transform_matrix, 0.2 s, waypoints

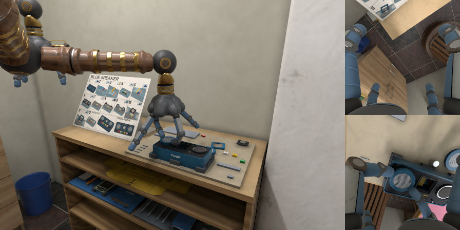R 595 -288 66, 5 -3 -100, -60 -80 0, 53, tips 0 -38 168, 146 0 157, 0 35 165, -146 0 158. L 610 297 262, 0 0 -100, 0 -100 0, 195, tips 0 110 179, 110 0 179, 0 -110 179, -110 0 179. Camera -52 -509 373, 91 29 -29, 30 -95 1
right matrix: 0.802 -0.595 0.047 0.595 -0.595 -0.804 -0.030 -0.288 0.055 -0.004 -0.998 0.066; gripper: 0.053; thumb: 0.000 -0.038 0.168; index: 0.146 0.000 0.157; middle: 0.000 0.035 0.165; ring: -0.146 0.000 0.158
left matrix: 1.000 0.000 -0.002 0.610 0.000 -1.000 0.000 0.297 -0.002 0.000 -1.000 0.262; gripper: 0.195; thumb: 0.000 0.110 0.179; index: 0.110 0.000 0.179; middle: 0.000 -0.110 0.179; ring: -0.110 0.000 0.179

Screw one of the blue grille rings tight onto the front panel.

right matrix: 0.802 -0.595 0.046 0.595 -0.595 -0.804 -0.030 -0.288 0.055 -0.004 -0.998 0.066; gripper: 0.046; thumb: 0.000 -0.033 0.166; index: 0.140 0.000 0.162; middle: 0.000 0.034 0.168; ring: -0.141 0.000 0.162
left matrix: 1.000 0.000 -0.003 0.610 0.000 -1.000 0.000 0.297 -0.003 0.000 -1.000 0.261
